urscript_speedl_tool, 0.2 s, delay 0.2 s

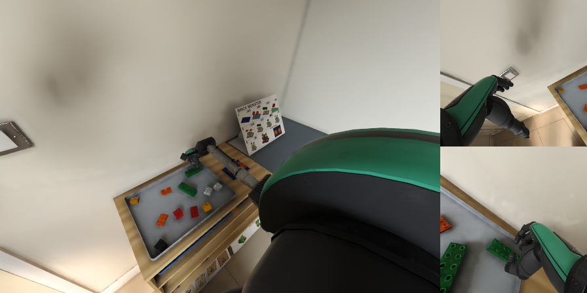R -133 588 593, -1 100 0, -66 -1 75, 12, tips 18 28 106, 18 66 108, 6 43 74, -10 40 66, -21 39 60. L -394 123 203, -1 100 0, 71 1 -70, 96, tips 15 12 123, 21 -106 124, 4 -106 125, -13 -107 122, -28 -104 102. Base. Head -45 37. Camera 644, 1 61 79, 100 -2 0

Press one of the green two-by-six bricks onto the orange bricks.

speedl(in_tool([0.001, 0.000, 0.008, 0.00, 0.00, 0.00]), a=5) # right
rq_move(224) # right
set_thumb([0.000, 0.000, 0.000]) # right
set_index([0.000, 0.000, 0.000]) # right
set_middle([0.000, 0.000, 0.000]) # right
set_ring([0.000, 0.000, 0.000]) # right
set_little([0.000, 0.000, 0.000]) # right
speedl(in_tool([0.000, 0.000, 0.000, 0.00, 0.00, 0.00]), a=5) # left
rq_move(0) # left
set_thumb([0.000, 0.000, 0.000]) # left
set_index([0.000, 0.000, 0.000]) # left
set_middle([0.000, 0.000, 0.000]) # left
set_ring([0.000, 0.000, 0.000]) # left
set_little([0.000, 0.000, 0.000]) # left
set_base([0.000, 0.000, 0.00])
set_head([0.00, 0.00])
